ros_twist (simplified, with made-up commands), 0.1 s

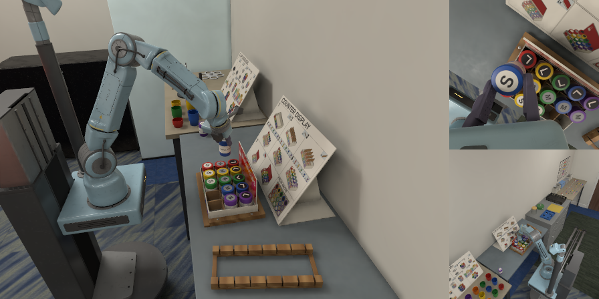R 535 -67 164, 30 29 -91, 72 -70 1, 42. Base. Camera 388 -971 694, 12 84 -52, 98 -17 -4

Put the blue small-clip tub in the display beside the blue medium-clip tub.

twist: {linear: {x: -0.090, y: -0.203, z: -0.023}, angular: {x: 0.00, y: 0.00, z: 0.00}}
gripper: {position: 0.032}
cmd_vel: {linear: {x: 0.000, y: 0.000}, angular: {z: 0.00}}
